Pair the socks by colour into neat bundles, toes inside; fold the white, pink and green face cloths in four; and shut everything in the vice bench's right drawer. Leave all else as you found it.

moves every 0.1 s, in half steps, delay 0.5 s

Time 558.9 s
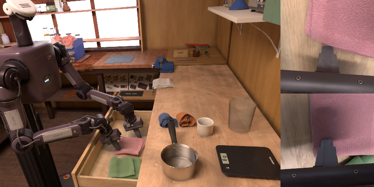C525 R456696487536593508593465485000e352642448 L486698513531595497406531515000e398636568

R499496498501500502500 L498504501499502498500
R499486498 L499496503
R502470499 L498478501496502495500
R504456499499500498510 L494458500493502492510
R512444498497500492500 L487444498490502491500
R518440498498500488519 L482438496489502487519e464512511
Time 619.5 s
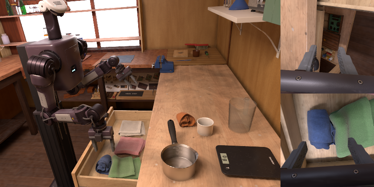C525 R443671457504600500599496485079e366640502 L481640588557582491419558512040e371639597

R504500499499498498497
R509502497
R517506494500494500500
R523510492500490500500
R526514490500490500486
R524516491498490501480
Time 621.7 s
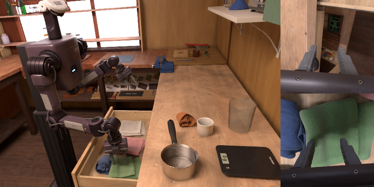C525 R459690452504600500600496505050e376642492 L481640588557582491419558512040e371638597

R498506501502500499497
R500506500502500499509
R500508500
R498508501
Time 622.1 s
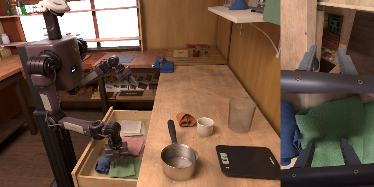C525 R459694452504600500600496505050e376642491 L481640588557582491419558512040e371638597

R498508501
R498510501
hold
hold
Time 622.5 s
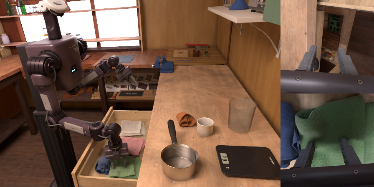C525 R459695452504600500600496505050e376642491 L481640588557582491419558512040e371638597

hold
hold
hold
hold
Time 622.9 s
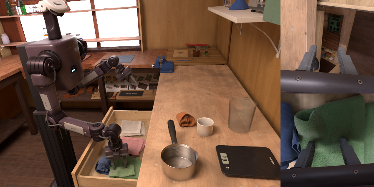C525 R459696452504600500600496505048e376642491 L481640588557582491419558512040e371638597

hold
R500500500
hold
hold
R498502501
hold
R498500501500500500500
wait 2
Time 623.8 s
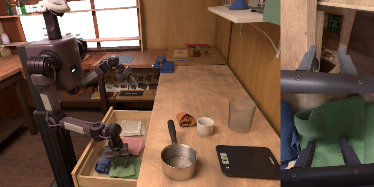C525 R459696452504600500600496505049e376642491 L481640588557582491419558512040e371639597

hold
R498498501
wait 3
R498508501500500500504
R498514501499500498508
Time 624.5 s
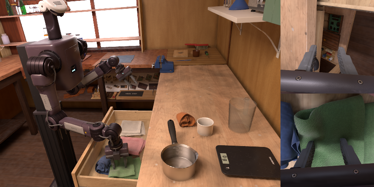C525 R459696452503600500600497505049e376642491 L481640588557582491419558512040e371639597

R501510502
R501508502500500500510
R501508502
R501506502500500500505
R503506501500500500500
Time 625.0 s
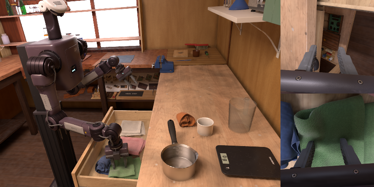C525 R459696452503600501600497505049e376642491 L481640588557582491419558512040e371638597

R502508499500500500505
R503508501500500500500
R501506502500500500504
R503506501
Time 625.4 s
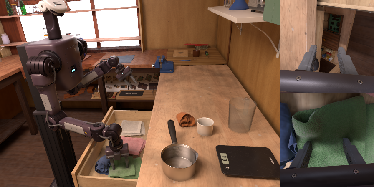C525 R460696452504600500600496505059e377642491 L481640588557582491419558512040e371638597

R503508501500500500505
R503508501
R503508501
hold
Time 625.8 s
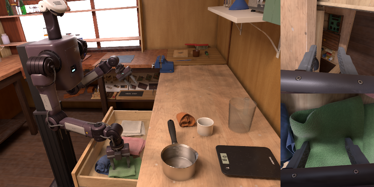C525 R461696452503600500600497506070e377642490 L481640588557582491419558512040e371639597

R503506501
hold
hold
hold
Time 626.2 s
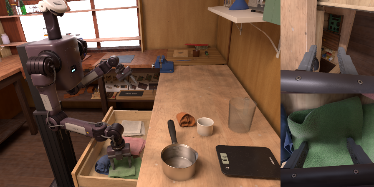C525 R462696452503600499600497506074e378642489 L481640588557582491419558512040e371639597

hold
hold
R504506500502502499500
R508506499502504499500
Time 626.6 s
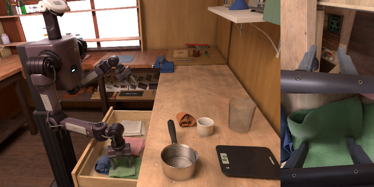C525 R462696452503600500600497506074e378642489 L481640588557582491419558512040e371639597

R512506498499506498500
R516506496499506498500
R516506496501508497500
R515506494501508497500
R515506494500508500500
R517506494500508500500
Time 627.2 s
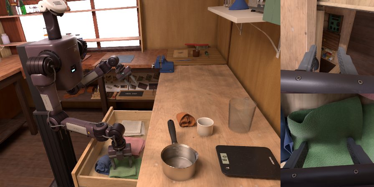C525 R463696452502600500600498504074e380642488 L481640588557582491419558512040e371639597

R518506496499508498500
R516506496499508498500
R514506497
R509506497501504497500
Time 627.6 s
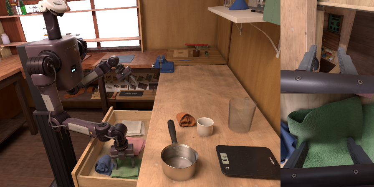C525 R466696451503600500600497499074e382642488 L481640588557582491419558512040e371639597

hold
R502506499
hold
hold
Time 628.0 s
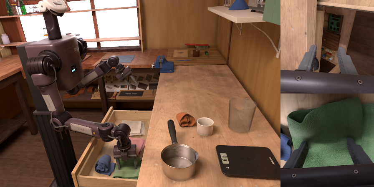C525 R470696450502600500600498493074e386641485 L481640588557582491419558512040e371639597

hold
hold
R500500500
R500494500
R500482500497500499500
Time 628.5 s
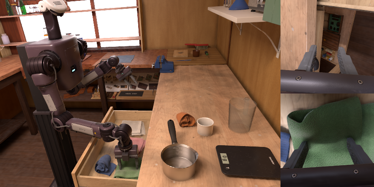C525 R471696450503600501600498491074e387641485 L481640588557582491419558512040e371639597

R498468501
R496460501499500498500
R494460500500500496500
R490460502
R490462502499500496500
R492462503498500494500
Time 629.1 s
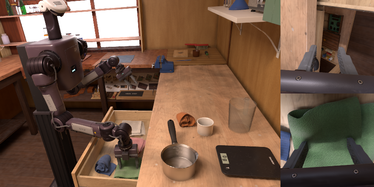C525 R471694450503600500600497491075e386641485 L481640588557582491419558512040e371639597

R492462503500500494500
R493462505501500491500
R494464507498500490500
R494474507499500492500
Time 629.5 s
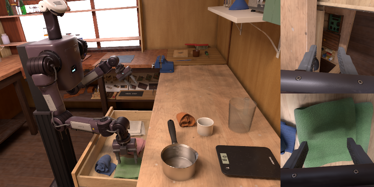C525 R470686450505600500600495492075e386641488 L481640588557582491419558512040e371638597

R498482505
R499492503499500498500
hold
hold
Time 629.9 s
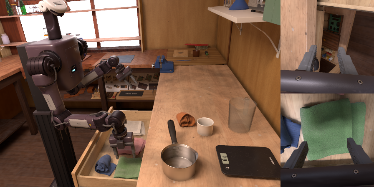C525 R468678450510599499599490492075e384641491 L481640588557582491419558512040e371638597

hold
R492498503501500502495
R483498506501502502481
R469500509501502504500
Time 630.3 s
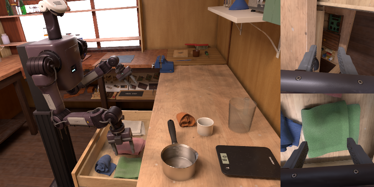C525 R468674451514599498599486492075e383641493 L481640588557582491419558512040e371638597

R457502512501502508473
R454502513501504508500
R451504512501504508488
R451504512501502508500
R451506512503502508488
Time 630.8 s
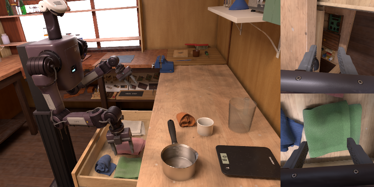C525 R466674452513599498599486491070e382641494 L481640588557582491419558512040e371638597

R453508511502504506500e467496508
R453508511500504506490
R453510511501502508500
R455514510501502508494
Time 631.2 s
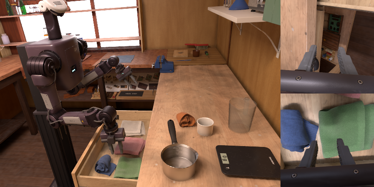C525 R455674455507600499599493488031e373641497 L481640588557582491419558512040e371638597

R457518510500502506500
R460522508502502506500
R466530506502502506500
R474534503
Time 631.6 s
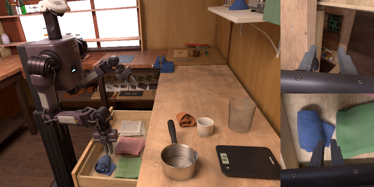C525 R445676457502600500599498486007e366640499 L481640588557582491419558512040e371638597

R484528502499500503500
R490518502
R496512501
R498510501
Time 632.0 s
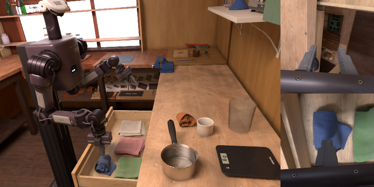C525 R437680459497600501599503485000e360639501 L481640588557582491419558512040e371638597

R500512500
R500516500
R504516500
R510512498
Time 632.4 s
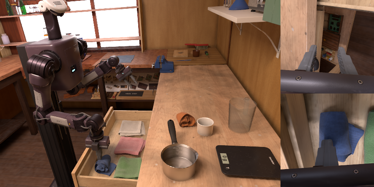C525 R433687459495600501599505484000e357638501 L481640588557582491419558512040e371639597

R516506496
R516502498
R517500500
R519500499
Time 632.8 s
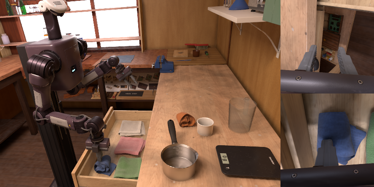C525 R433690459495600501599505484000e357638501 L481640588557582491419558512040e371639597

R518500498
R518498498
R518498498
R518498498
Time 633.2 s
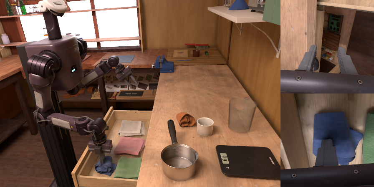C525 R437691459495600501599505484000e360639498 L481640588557582491419558512040e371639597

R515500499
R509500501
R504498500
hold
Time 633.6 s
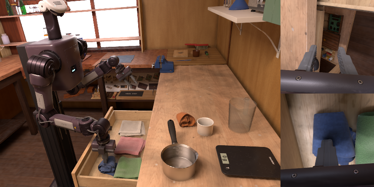C525 R441691458495600501599505484000e363640496 L481640588557582491419558512040e371638597

hold
hold
hold
hold
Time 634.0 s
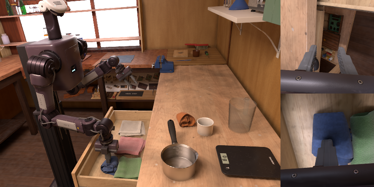C525 R444691458495600501599505484000e365641495 L481640588557582491419558512040e371638597

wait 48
R494500500
R488498502
R488492502
R492484501
R496482501499500498500
R498480501
R498482501
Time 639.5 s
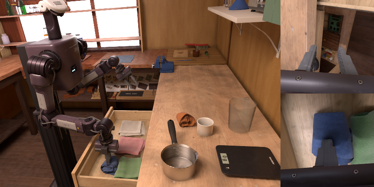C525 R443691458495600501599505484000e364640496 L481640588557582491419558512040e371638597

R500486500501500497500
R502484499
R503478501499498496510
R508466505497498492507
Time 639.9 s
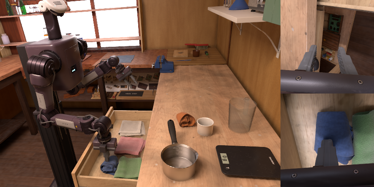C525 R443688458496600500599504484000e364640497 L481640588557582491419558512040e371638597

R515452507498500490510
R524440508500500487500
R529434510499500485511
R535434513496500484500
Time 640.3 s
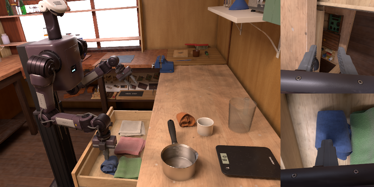C525 R443685458497600501599503484000e364640498 L481640588557582491419558512040e371638597

R540436515496500484507
R542440516499498485500
R546442519499498485506
R548444521499498485500
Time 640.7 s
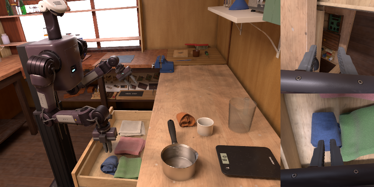C525 R447673460506600500599494485015e366640500 L481640588557582491419558512040e371638597

R549446522499498485507
R551450524499496485500
R554452525498496488507
R557456526498496488500
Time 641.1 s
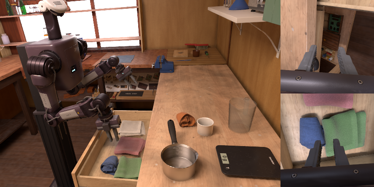C525 R458658464519598497597481486029e373641500 L481640588557582491419558512040e371638597

R558460525500496487508
R563464526500496487500
R565468525498496490508
R567474524499496492500
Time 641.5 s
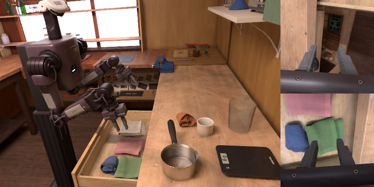C525 R470647469529596497595471489043e382641497 L481640588557582491419558512040e371638597

R567478524501496491508
R567482524501496491500
R568482524499494492507
R570482521499494492500
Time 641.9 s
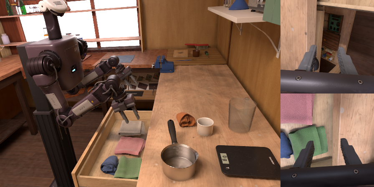C525 R484639474537593497593463492059e392640494 L481640588557582491419558512040e371638597

R568484522499496492508
R568488522500496494500
R570488521500496494507
R570490521500496494500
